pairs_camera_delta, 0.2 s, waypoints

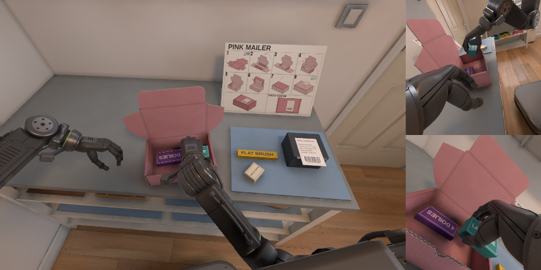R -53 60 618, -8 31 95, -13 -94 30, 34, tips 13 15 105, 17 62 105, 3 62 105, -10 61 102, -23 61 92. L -288 95 590, 27 80 53, -89 41 -17, 25, tips 12 -21 105, 17 -58 105, 3 -59 105, -10 -59 102, -24 -61 91. Base. Head -11 50. Camera 623, 0 -64 -77

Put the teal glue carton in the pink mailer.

R: position x=+0 y=+23 z=+29 rotation rx=-9.5 ry=+0.6 rz=-1.8 grip=-15 thumb thumb_x=-1 thumb_y=+28 thumb_z=-8 index index_x=+0 index_y=-14 index_z=-4 middle middle_x=+0 middle_y=-7 middle_z=-2 ring ring_x=+0 ring_y=-4 ring_z=+0 little little_x=+1 little_y=-2 little_z=+0 | L: position x=+0 y=+0 z=+0 rotation rx=+0.0 ry=-0.1 rz=+0.0 grip=+1 thumb thumb_x=+0 thumb_y=+0 thumb_z=+0 index index_x=+0 index_y=+1 index_z=+0 middle middle_x=+0 middle_y=+0 middle_z=+0 ring ring_x=+0 ring_y=+0 ring_z=+0 little little_x=+0 little_y=+1 little_z=+0 | base forward=+0 left=+0 turn_left=+0.0
